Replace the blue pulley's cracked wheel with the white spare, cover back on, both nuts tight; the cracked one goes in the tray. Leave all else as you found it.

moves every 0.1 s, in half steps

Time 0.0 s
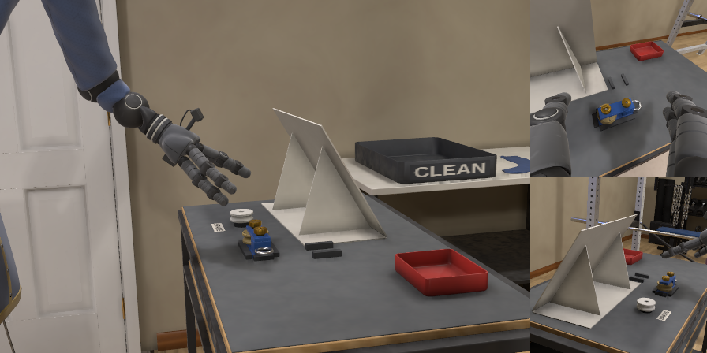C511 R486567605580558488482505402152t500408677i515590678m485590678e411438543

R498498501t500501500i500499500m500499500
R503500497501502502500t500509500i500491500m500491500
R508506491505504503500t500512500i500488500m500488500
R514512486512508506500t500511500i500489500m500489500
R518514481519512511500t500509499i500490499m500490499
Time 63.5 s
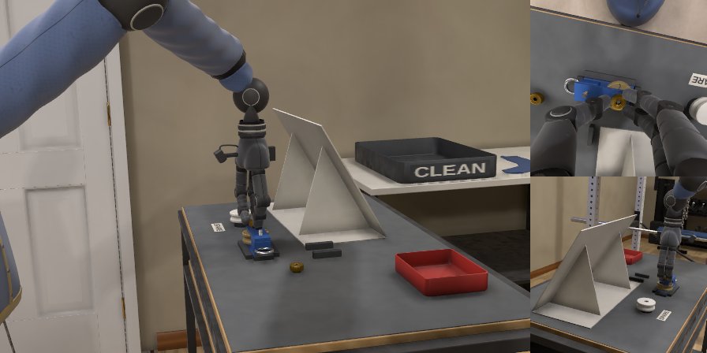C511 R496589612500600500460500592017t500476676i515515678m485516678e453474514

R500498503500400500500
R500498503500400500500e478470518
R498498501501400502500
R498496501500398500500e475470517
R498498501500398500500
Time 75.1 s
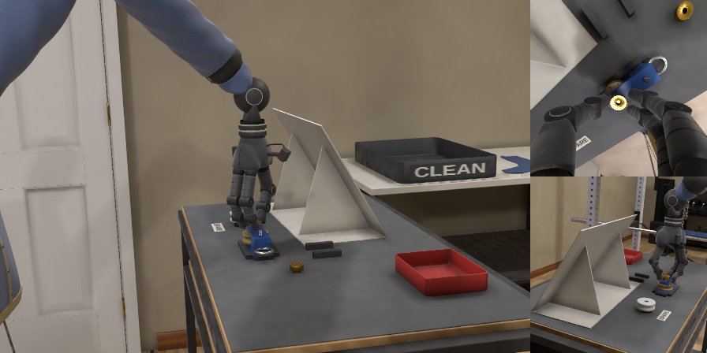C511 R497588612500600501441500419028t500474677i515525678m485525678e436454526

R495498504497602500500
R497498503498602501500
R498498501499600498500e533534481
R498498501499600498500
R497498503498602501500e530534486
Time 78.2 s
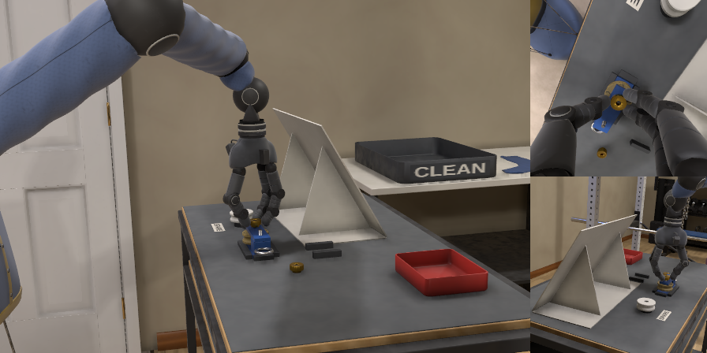C511 R496588612500600500580500561020t500475676i515517679m485519678e459484511

R498498501500484500500t500507498i500495498m500494499
R498498501500460500500t500508497m500494498e493488503
R498498501500428500500t500506498
R498498501500410500500t500506498e485474510
R498498501500404500500t500507498i500495498
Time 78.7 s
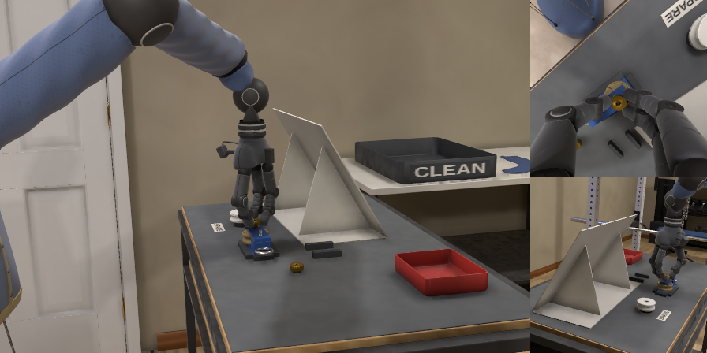C511 R496589612500600500542500591017t500477676i515516678m485517678e456479512

R498496501500402500500t500508498i500494498m500494499
R498498501500402500500m500494498e480474511
R498498501500402500500
R498496501500402500500e480472513
R500498503501400502500t500508497e478470515
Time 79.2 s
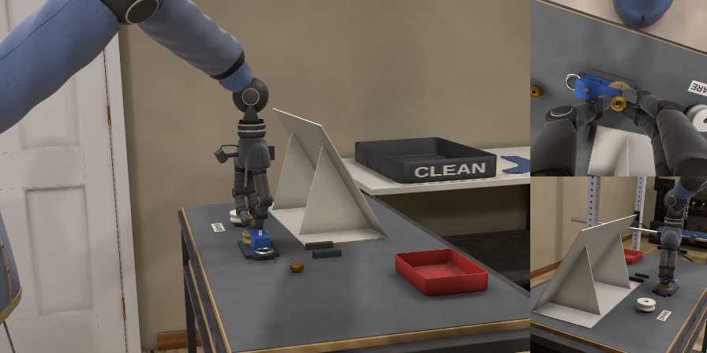C511 R496589612500600500452500588016t500477676i515515678m485517678e451471515

R498498504501398502500
R497498503500396500500
R498498501502396499500e474470518
R497498503503398500500
R497496503500398500500
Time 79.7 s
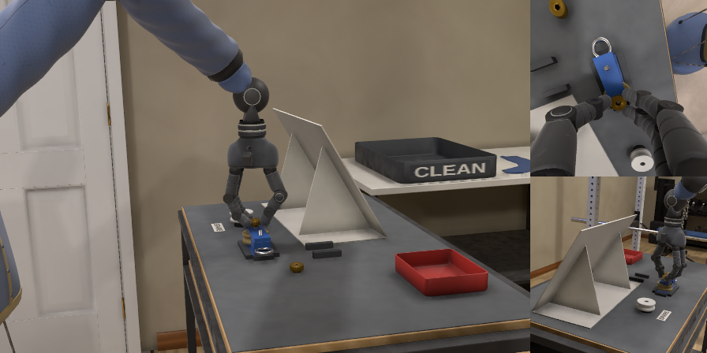C511 R496589612500600500401500510016t500477676i515515678m485517678e443462520

R498496501500398500500e473470527
R497498503500398500500
R497496503500398500500e473472527
R498498501501398502500e471474528
R497498503501394502500
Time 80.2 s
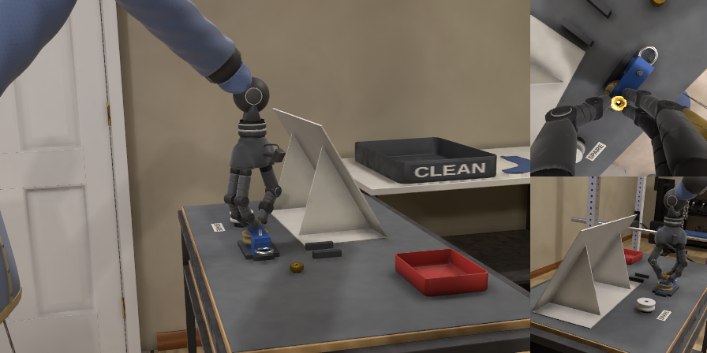C511 R497589612500600500435500424016t500477676i515515678m485517678e435454528

R496496501502394499500
R497498500502394499500e468476533
R497498500501392502500
R498498501501392502500
R498498501500394500500
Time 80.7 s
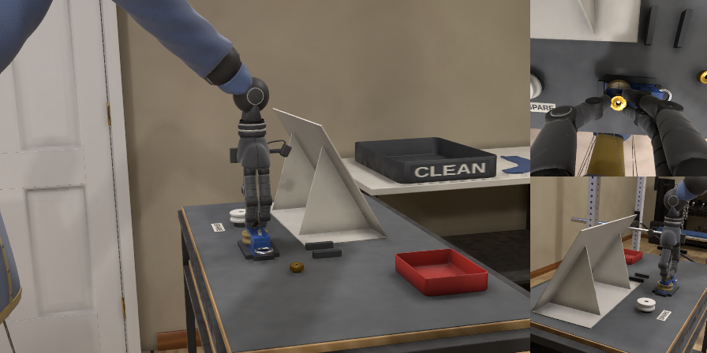C511 R497588612500600500530500405016t500477676i515515678m485517678e426447537

R497498500500392500500e467482545
R497498500500394500500i500496499
R497498500501394502500
R497498500501418502500
R499498498500460500500
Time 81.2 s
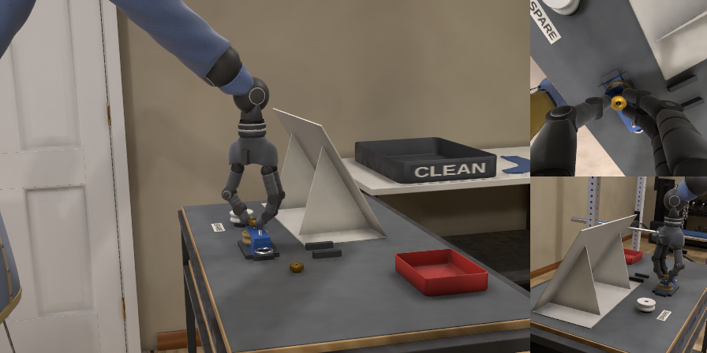C511 R496588612500600500595500469016t500477676i515515678m485517678e417442548

R499498498500490500500
hold
hold
R497498500t500504499i500498499m500497499
R497498500500506500500t500501500i500499500m500499500e514508489
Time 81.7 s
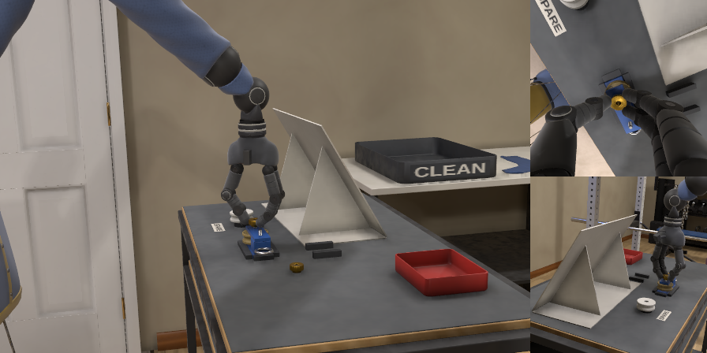C511 R496588612500600500597500474017t500477676i515515678m485517678e416442549

R497498500500516500500t500498500i500502500m500501500e527512470
R497498500500530500500t500497500i500503500m500503500e537518460
R497498500500562500500t500496500i500504500m500504500
R498498501499590498500
R498498504499600498500t500500499i500502500
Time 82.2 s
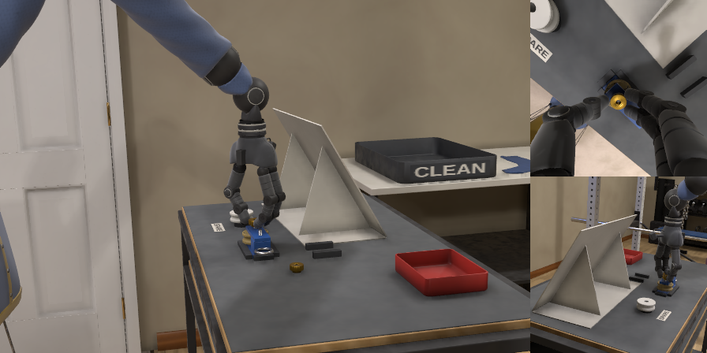C511 R497588612500600500576500434025t500473676i515519678m485521678e424446539

R498500504500600500500t500502500i500506500m500503500
R498498501498602501500i500505500m500503500
R498498501497602500500
R498498504499602498500e534528475
R497498503499602498500
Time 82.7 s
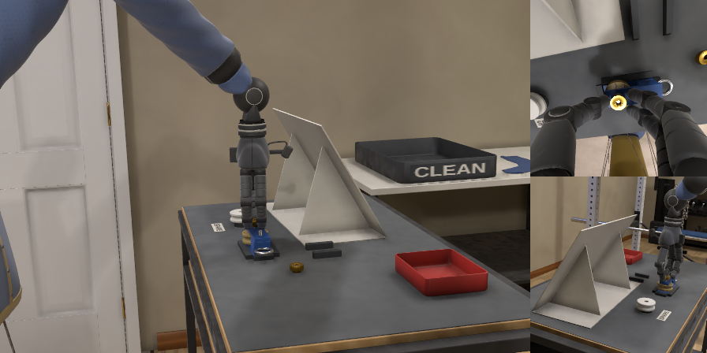C511 R497588612500600500489500401027t500474676i515524678m485524678e434453529

R497498503499602498500
R497498503500602500500
R497500503498602501500t500499500e535534480
R498498501497602500500
R498498504497602500500
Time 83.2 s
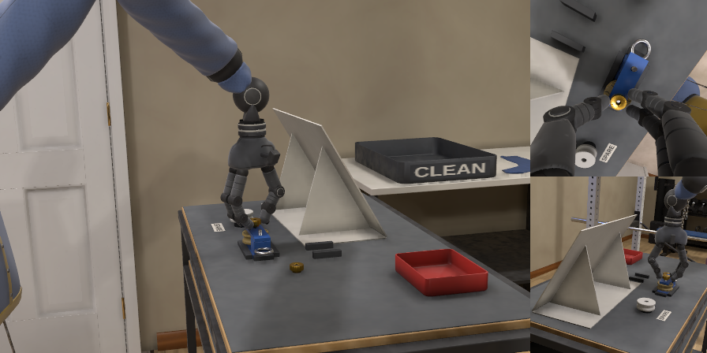C511 R496588612500600500412500453028t500474676i515525678m485524678e442461521

R497498503500600500500e532534482
R498498501500600500500
R497498503499602498500
R497500503497604500500e528536490
R500500503498602501500
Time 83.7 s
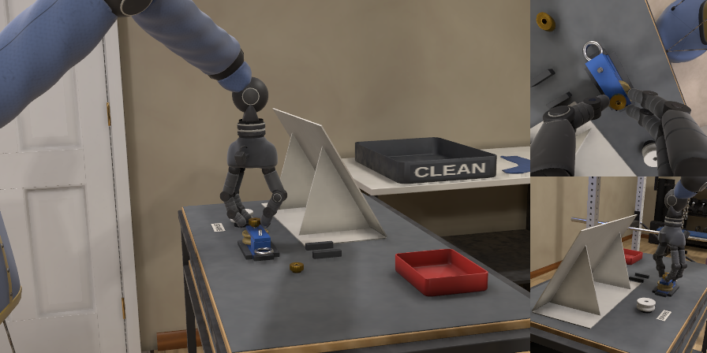C511 R496588612500600500411500546028t500473676i515525678m485524678e450470516

R498498504500598500500e524534491
R497498503499598498500
R497498503499598498500
R498498501500596500500e522532492
R498498501498596501500
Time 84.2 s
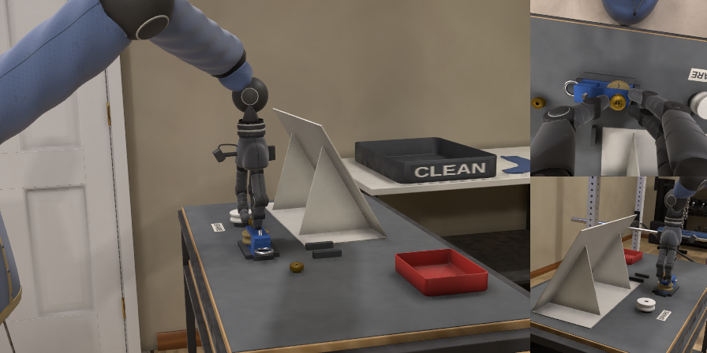C511 R496588612500600500484500599028t500473676i515525678m485524678e456478512

R498498501498596501500
R497500503499596498500e519530495
R497500503499596498500
R497498503500572500500
R497498503500532500500
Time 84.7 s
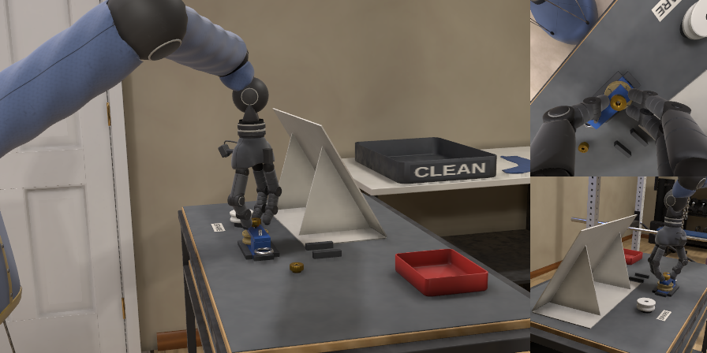C511 R496589612500600500563500578028t500473676i515525678m485524678e460486510

R498498501
hold
Ri500498500m500499500
Rt500505500i500494500m500495500e495492504
Re491484508
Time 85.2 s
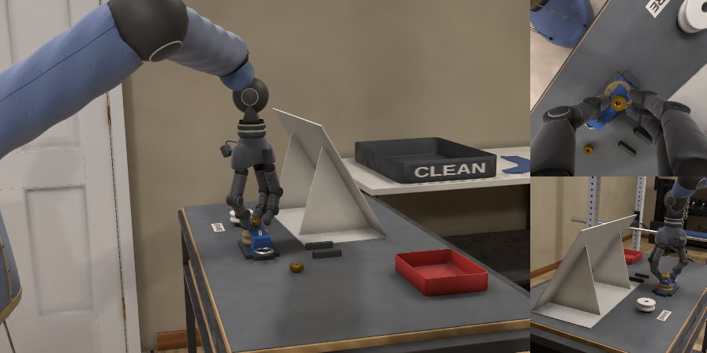C511 R497589612500600500565500576026t500474676i515523678m485523678e460485510

Ri500494500m500495500
Rt500499500i500494500m500495500
Ri500494500m500495500
R498498501500498500500i500494500m500495500
R497498503500496500500t500504499i500498499m500499499
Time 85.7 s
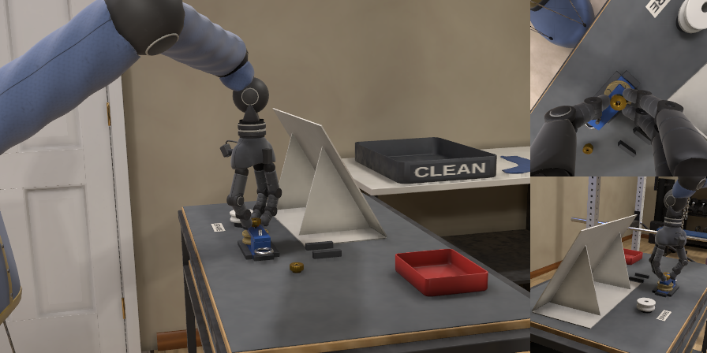C511 R497588612500600500565500576019t500474677i515516679m485517679e459483511

R498498501500496500500t500508498i500497498m500498499
R497498500500492500500t500512497i500495497m500495498
R498496501500484500500t500508498i500496498m500496499
R498496501500460500500m500496498e493486508
R497498503500430500500t500506498
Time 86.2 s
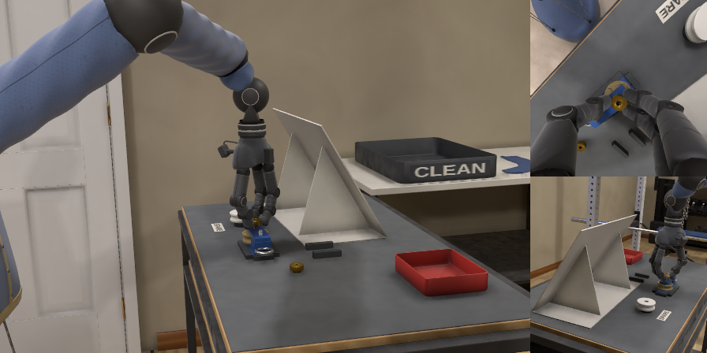C511 R496589612500600500551500586017t500477677i515516678m485517678e458482511

R497496503500410500500i500495498m500495498e485476510
R500496503500402500500t500507497i500494498
R500496503500402500500t500509497i500493498m500493498e482472512
R498496501500402500500m500494498
R498496501500402500500e479472512
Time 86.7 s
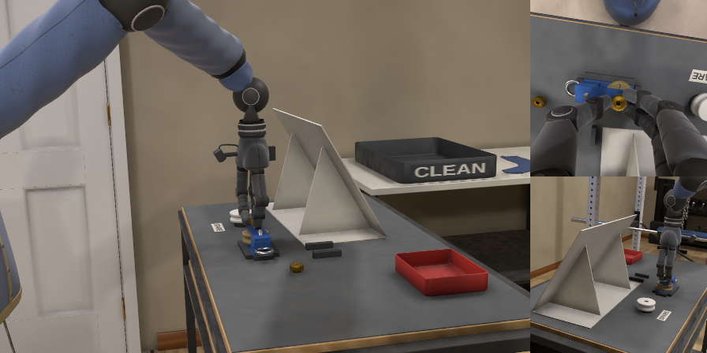C511 R496588612500600500465500594017t500477677i515516678m485517678e453474514

R498496501501400502500
R497496503500398500500e478470515
R497498503500398500500
R497496503500398500500e474468518
R498496501501398502500
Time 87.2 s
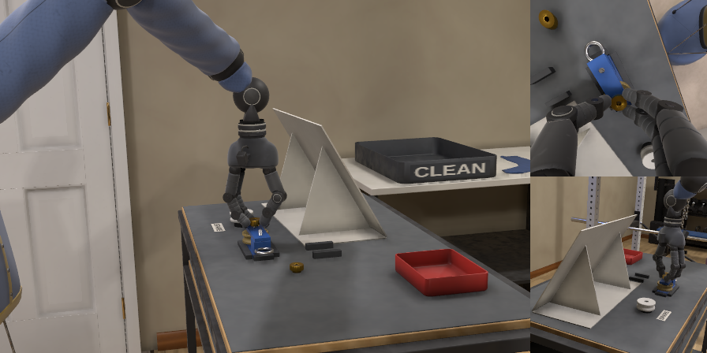C511 R497588612500600500403500525016t500477677i515515678m485517678e446465519

R498496501501398502500e474470518
R498498501502398499500
R496496501502398499500
R496496501500398500500e472472525
R498498501500398500500
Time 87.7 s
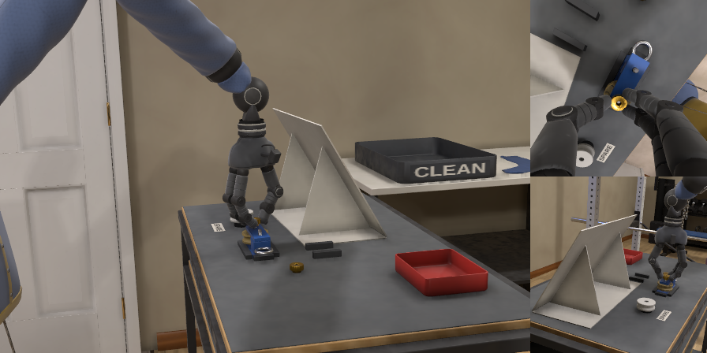C511 R496588612500600500425500434016t500477677i515515678m485517678e438456525

R498498501501398502500e470474529
R497498500501398502500
R497496500500398500500
R497498500500398500500
R497498500500398500500e469478535
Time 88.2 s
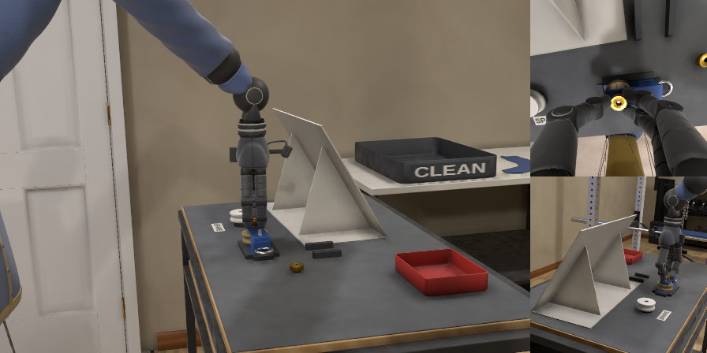C511 R496588612500600500511500401016t500477677i515515678m485517678e429449534

R497496500501398502500
R497496500501398502500
R498498501500398500500e470484542
R498498501502398499500
R498496501501414502500
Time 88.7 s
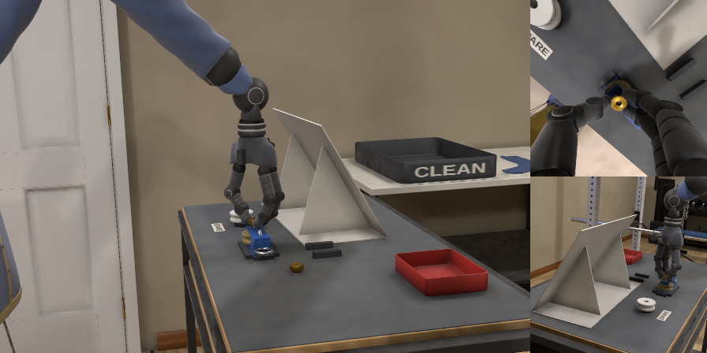C511 R496588612500600500588500453016t500477677i515515678m485517678e420443544

R499494498500452500500
Re506504495
R497494500
R498494501e516508485
R498494501
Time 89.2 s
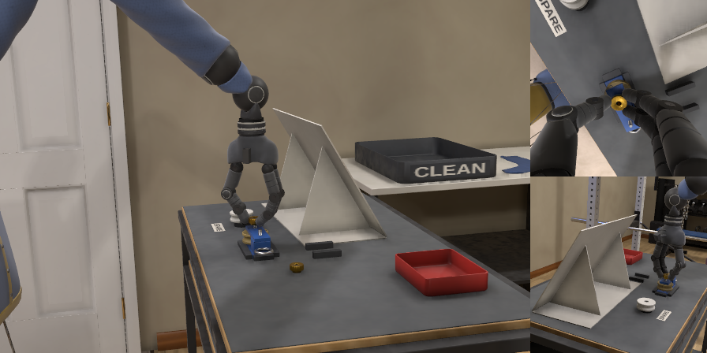C511 R496587612500600500596500473016t500477677i515515678m485517678e419443544

hold
hold
R498494501e509506495
R498490501e513508487
R498486501500504500500e515506483
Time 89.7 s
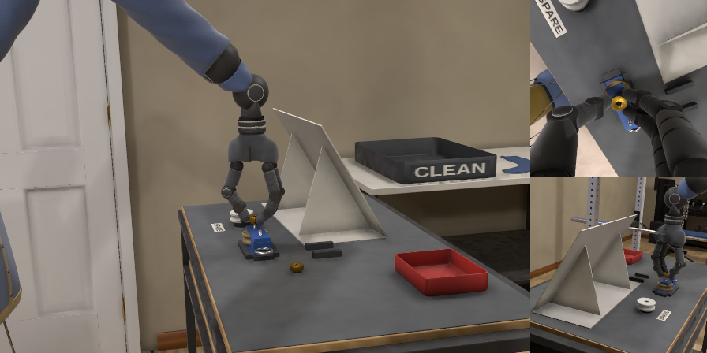C511 R496586612500600500596500473016t500477677i515515678m485517678e421444541

R498482501500512500500e517506479
R497478497500528500500e529514459
R497478487500548500500e544528434
R498482468500570500500e561544407
R498488450498586501500e559546401
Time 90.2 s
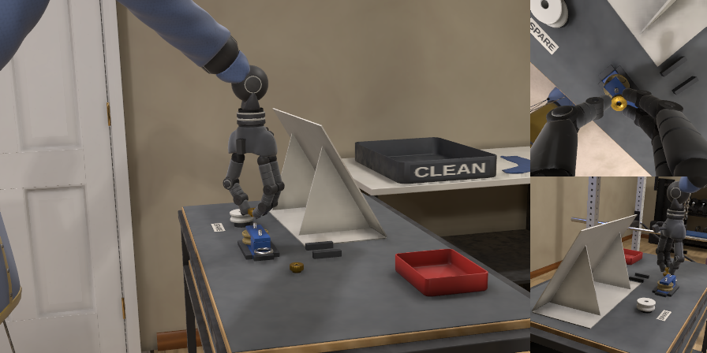C511 R496582608500600501580500440016t500477677i515515678m485517678e429449525

R498492430497596500500e539536408
R497496420497600500500e521526411
R495496414497600500500e514524412
R498496412497600500500e510524410
R499498409498602501500e506526411
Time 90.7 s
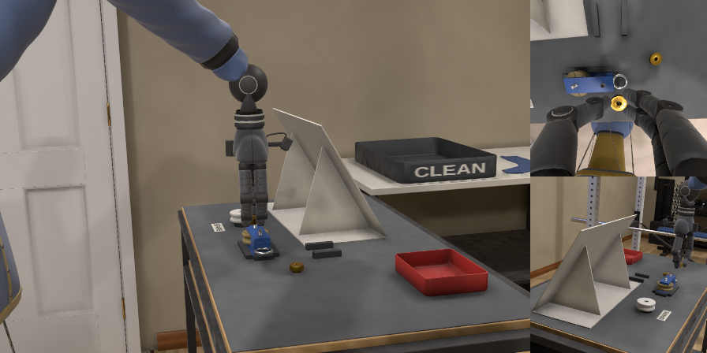C511 R496581586500600501500501400016t500477677i515515678m485517678e435456498

R498502412498600501500e502526416
R497514420497586500500e505530427
R497526433497570500500e510534438
R497544448497550500500e517536453
R499558460497530500500e521538465
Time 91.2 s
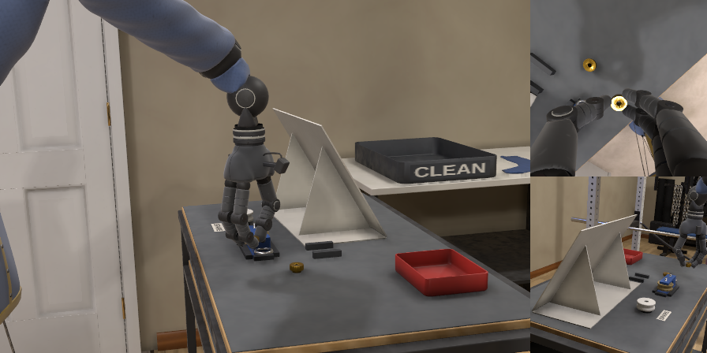C511 R496587565500600500432500426016t500477677i515515678m485517678e436464478

R498560476498512501500e523534481
R497550487500504500500e521530488
R496534495e516520495
R497520500
R498508501
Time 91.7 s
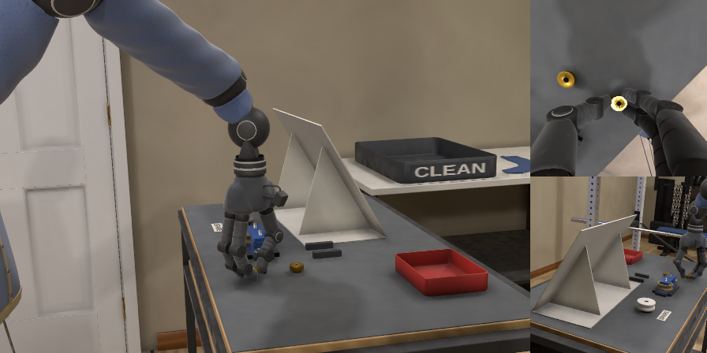C511 R496600561500600500428500431016t500477677i515515678m485517678e440470475

R498504501
hold
hold
Rt500506498i500496498m500495498
R498494501t500502499i500499499m500498499
R498488501t500499500i500501500m500501500
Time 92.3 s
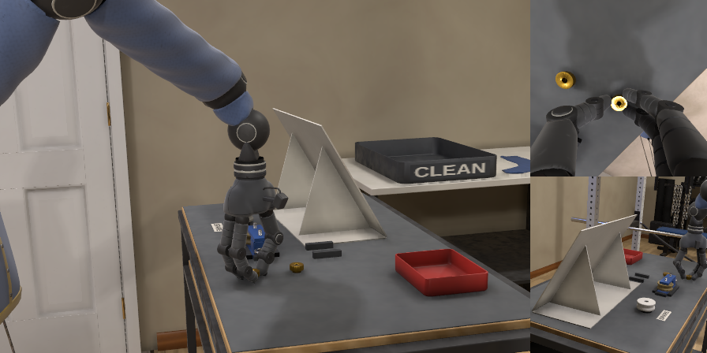C511 R496600560500600500428500431017t500477677i515516678m485518678e440471475

R497478503t500498500i500502500m500502500
R497464503500506500500t500497500i500503500m500503500
R498450504500510500500t500496500i500504500m500504500
R500444510500516500500t500488500i500516500m500513500
R499444518498522501500t500483500i500521500m500519500
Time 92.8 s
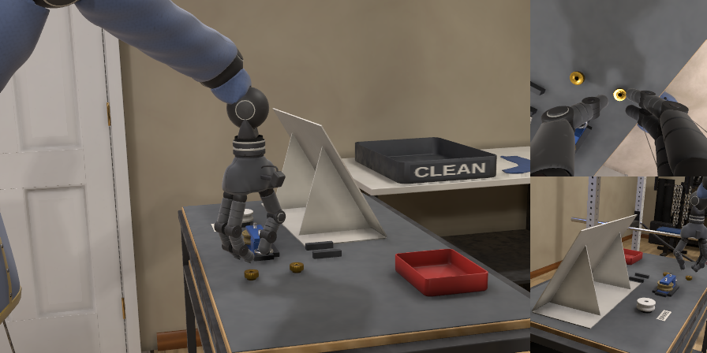C511 R496589562500600501422500438035t500468677i515525678m485526678e437467475

R500454538498526501500t500488500e499484534
R502466560499528498500
R503482580499528498500
R503494593500528500500
R503502597500528500500e537512575
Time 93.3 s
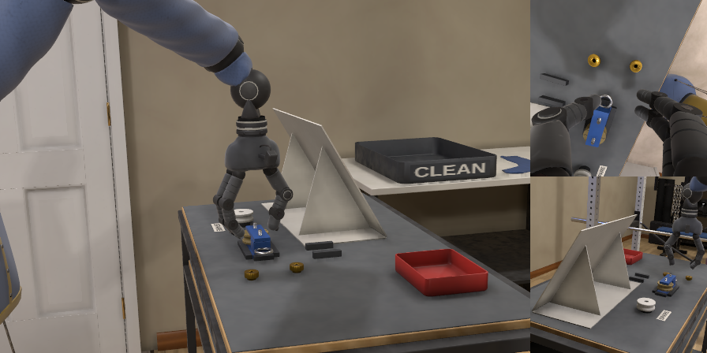C511 R498583581500600500408500460057t500459677i515539678m485539678e441465488

R503502597500528500500e533512576
R500500590500526500500e529516569
R500502574500522500500e525518557
R501500553502514499500
R499500534502508499500
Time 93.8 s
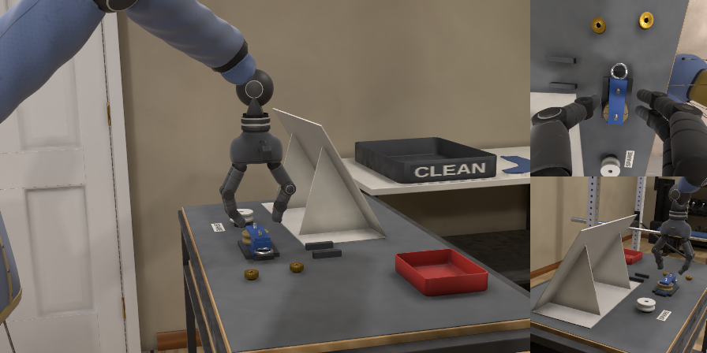C511 R499584600500600500402500479057t500459677i515539678m485539678e447468506

R497500515
R498498507
hold
hold
R498512501t500505500i500496500m500496500
R500526500i500495500m500495500
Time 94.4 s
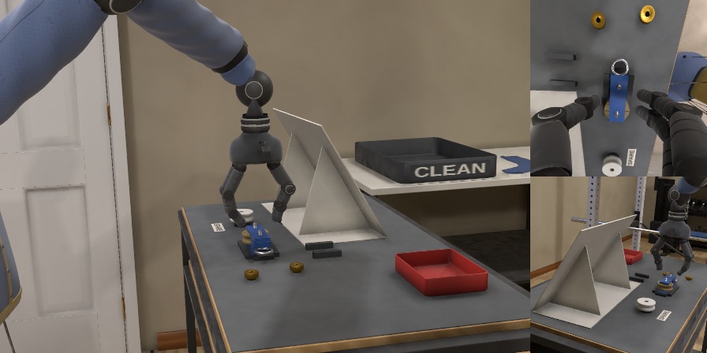C511 R498585601500600500402500480057t500460677i515539678m485539678e448469507

R500534500t500506500i500495500m500495500
R498532501t500506500i500495500m500495500
R497524503t500506500i500495500m500495500
R497514503t500506500i500495500m500495500
Rt500506500i500495500m500495500
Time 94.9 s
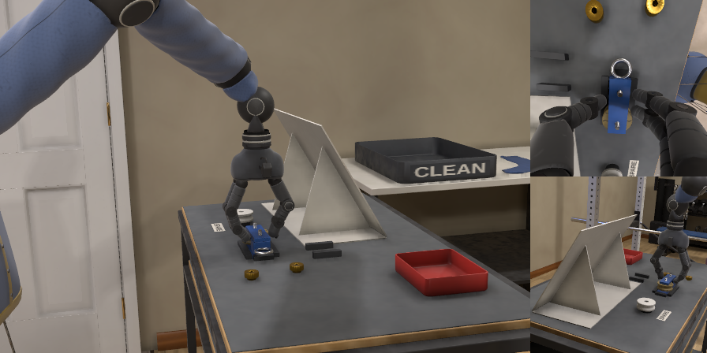C511 R499593601500600500402500480039t500469677i515531678m485531678e452473507

R498500501t500506500i500495500m500495500
Rt500506500i500495500m500495500
Rt500501500i500495500m500495500
Rt500502499i500499499m500499499
Rt500506498i500496499m500496499
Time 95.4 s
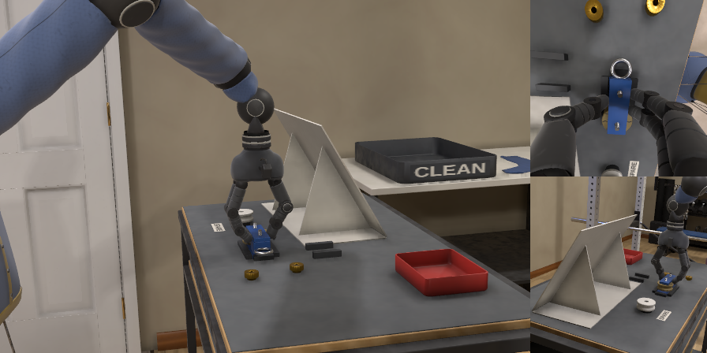C511 R499593601500600500402500480031t500473677i515527678m485527678e452473507

Rt500512496i500493498m500494498
Rt500514495i500490497m500491497
hold
R498494501t500512496
R498488501
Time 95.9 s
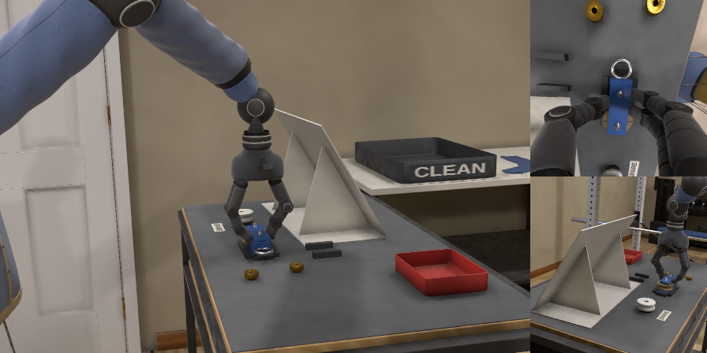C511 R499593601500600500402500480029t500475676i515527678m485526678e452473507

R497480503
R497472503e490486503
R503468500
R511468501
R530474499
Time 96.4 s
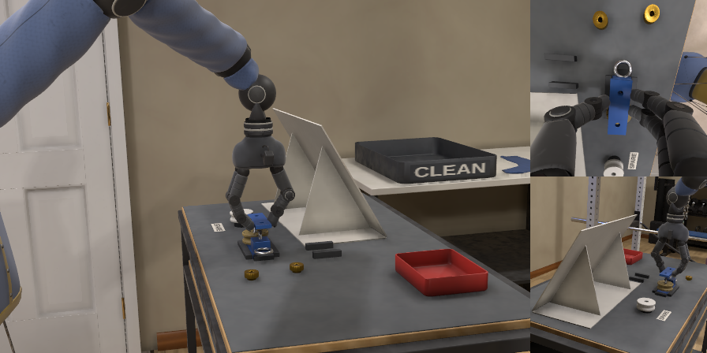C511 R501586601500600500402500480029t500475676i515527678m485526678e449470507

R552478494
R575488491
R588496491e515514534
R585508491499498498500e517518537
R571518492e522526531
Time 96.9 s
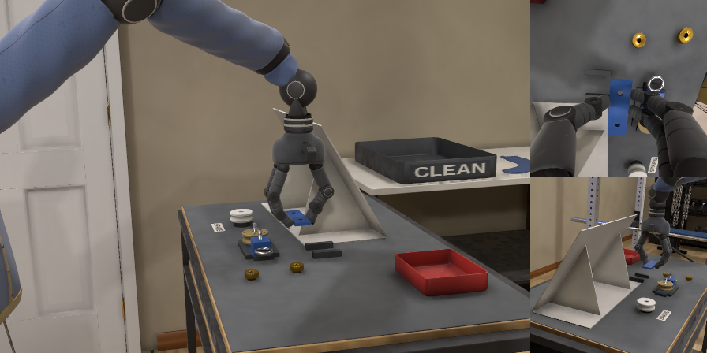C511 R522585598499600500402499479029t500475676i515527678m485526678e451472514

R550532496e523532520
R533542497e524534511
R514546499e522532502
R506540501e518526501
R500528500
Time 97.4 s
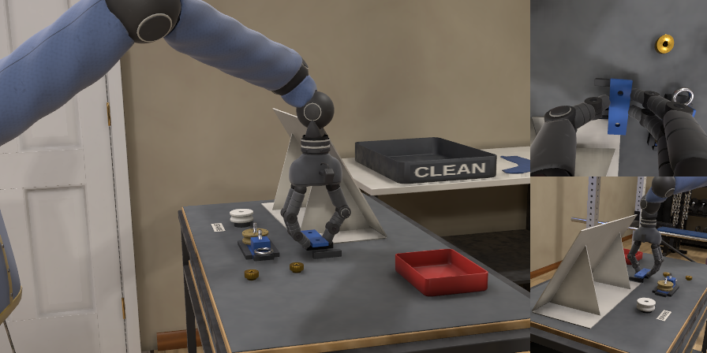C511 R529597597500600500402499479029t500475676i515527678m485526678e457479517

R498518501
R497510503
R497504503
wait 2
Rt500509497i500492498m500493498
R498494501t500503499i500497499m500498499
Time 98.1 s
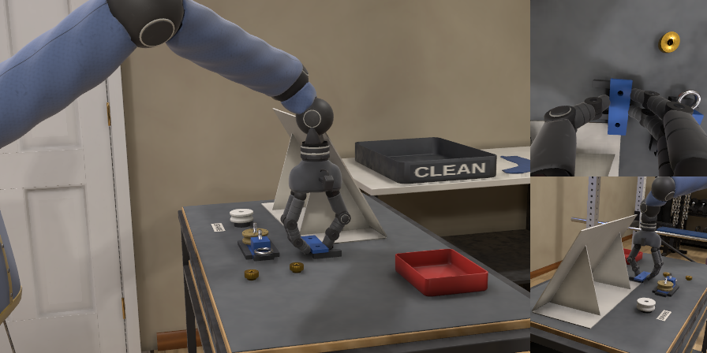C511 R529599597500600500402500479029t500475676i515527678m485526678e458481517

R498486501t500499500i500501500m500501500
R498474501t500498500i500502500m500502500
R497460503t500497500i500503500m500503500
R495448504t500496500i500504500m500504500
R483444508t500487500i500512500m500512500
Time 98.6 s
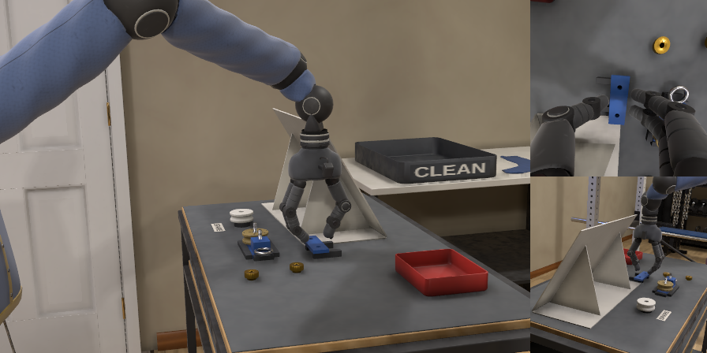C511 R529591597500600500402500479036t500472676i515530678m485530678e455477517

R468450515t500480500i500519500m500519500
R450462524t500479500i500519500m500520500
R431478532t500485500m500513500e486482498
R418492538500502500500e489486496
R409498543m500502500
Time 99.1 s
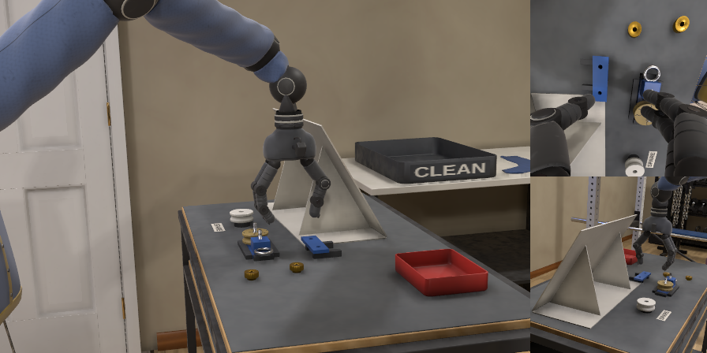C511 R514583604501600500402501480080t500448677i515551678m485550678e450470515

R415502538
R427502533
R448500524
R465500518
R483500508
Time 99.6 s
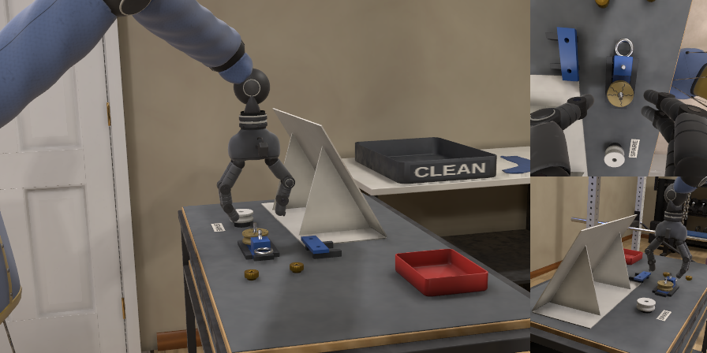C511 R497584611501600500402501480081t500447677i515551678m485551678e449469515

hold
hold
R500510503t500504500i500496500m500496500
R498522504t500505500i500495500m500495500
R497532503t500505500m500495500e512518506
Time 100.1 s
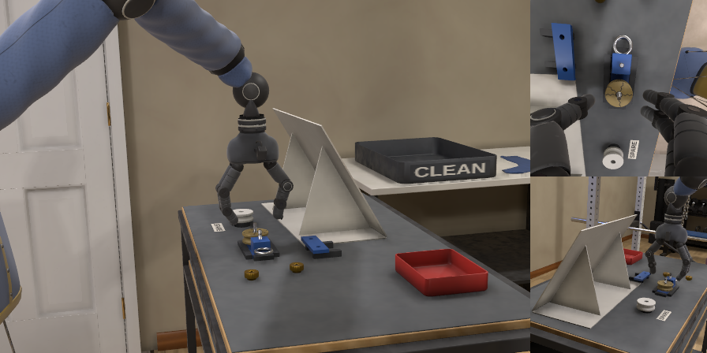C511 R497587612500600500402500480076t500450677i515549678m485549678e451471515

R497536503t500505500i500495500m500495500e514518504
R497536503t500505500i500495500m500495500
R498532501t500505500i500495500m500495500
R498522501t500505500i500495500m500495500
R498510501t500505500i500495500m500495500
